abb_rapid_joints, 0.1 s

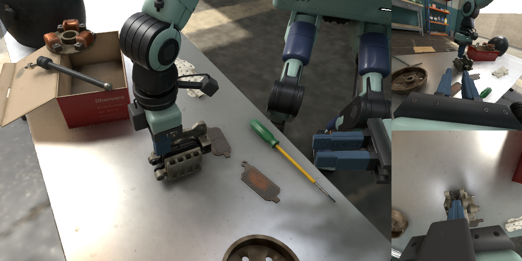R joints -1 59 -34 61 18 47 24, 464 -328 72, 0 0 -100, -76 -65 0, 0. L joints 15 69 20 73 60 53 32, 447 -55 136, 15 -97 -18, -99 -15 0, 26. Torso joints 77. Camera 810 -172 529, -65 -17 -74, -27 96 1
T_ROB_R: MoveAbsJ [-1.5,58.6,-34.3,61.1,18.1,47.5,23.5], vmax, fine, tool0;
T_ROB_R: g_MoveTo 0.0;
T_ROB_L: MoveAbsJ [14.7,69.0,19.8,73.2,60.4,52.9,32.0], vmax, fine, tool0;
T_ROB_L: g_MoveTo 25.9;
Set_torso [76.7];

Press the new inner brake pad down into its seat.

T_ROB_R: MoveAbsJ [-0.4,58.5,-33.3,61.0,18.8,46.6,22.2], vmax, fine, tool0;
